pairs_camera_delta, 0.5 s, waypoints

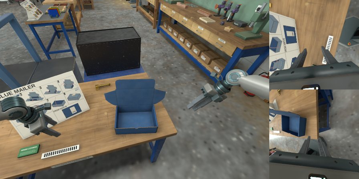R 333 104 716, -49 61 62, 87 31 38, 35. L -434 217 682, 9 56 82, 57 65 -51, 67. Base. Head 0 46. Camera 767, 0 -69 -72

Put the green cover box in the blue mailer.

R: position x=+9 y=-1 z=-2 rotation rx=-0.7 ry=-0.8 rz=+0.5 | L: position x=-177 y=+66 z=-43 rotation rx=-8.5 ry=+8.6 rz=+18.3 grip=+9 | base forward=+0 left=+0 turn_left=+0.0
